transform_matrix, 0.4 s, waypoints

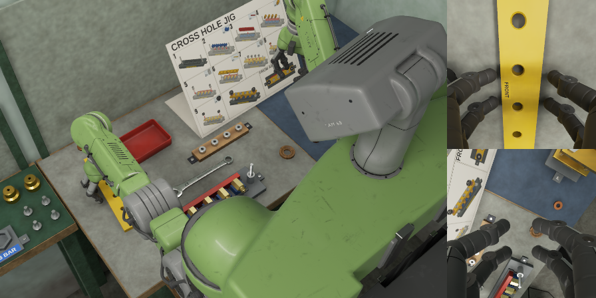R 530 -377 224, 0 0 -100, -88 -47 0, 24, tips 18 -20 146, 18 20 147, -18 20 146, -18 -20 147. L 644 163 15, 0 0 -100, 11 99 0, 56, tips 18 36 146, 18 -36 146, -18 -35 146, -18 36 146. Base. Camera -155 405 1210, 48 -38 -79, -62 -79 1
right matrix: 0.469 -0.883 0.004 0.530 -0.883 -0.469 0.001 -0.377 0.001 -0.004 -1.000 0.224; gripper: 0.024; thumb: 0.018 -0.020 0.146; index: 0.018 0.020 0.147; middle: -0.018 0.020 0.146; ring: -0.018 -0.020 0.147
left matrix: -0.994 0.107 -0.003 0.644 0.107 0.994 -0.002 0.163 0.002 -0.002 -1.000 0.015; gripper: 0.056; thumb: 0.018 0.036 0.146; index: 0.018 -0.036 0.146; middle: -0.018 -0.035 0.146; ring: -0.018 0.036 0.146
base: 0.000 0.000 0.000

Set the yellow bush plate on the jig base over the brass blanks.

left matrix: -0.994 0.107 -0.002 0.644 0.107 0.994 -0.002 0.163 0.002 -0.002 -1.000 0.014; gripper: 0.039; thumb: 0.018 0.026 0.146; index: 0.018 -0.026 0.146; middle: -0.018 -0.025 0.146; ring: -0.018 0.026 0.146
